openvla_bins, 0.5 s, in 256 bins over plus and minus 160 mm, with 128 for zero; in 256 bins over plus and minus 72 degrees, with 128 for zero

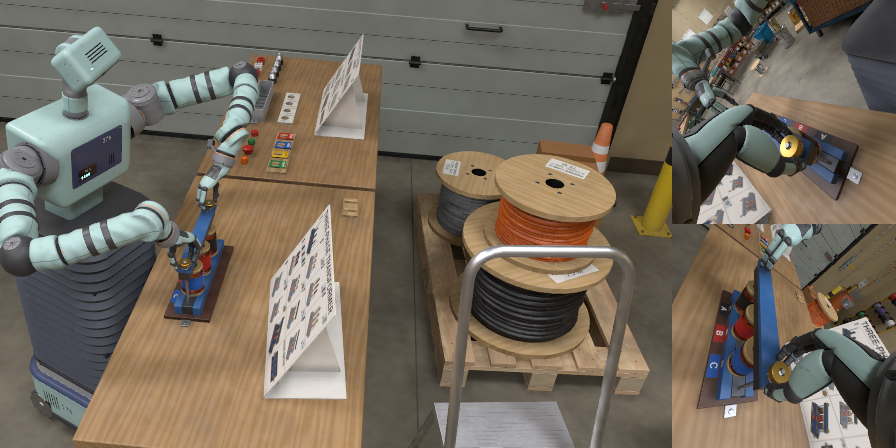R -376 94 1721, -6 82 57, 66 -40 64, 35, tips 12 16 104, 20 63 106, 6 63 105. L -352 -58 1938, -6 81 59, 49 -49 72, 34, tips 14 -16 105, 20 -63 106, 5 -62 105. Base. Camera 2085, 6 -82 -58

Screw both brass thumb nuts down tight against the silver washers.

129 128 127 132 82 95 110 128 128 128 128 128 128 128 128 128 128 127 129 131 75 91 108 127 127 127 128 128 128 129 127 128 128 128 128
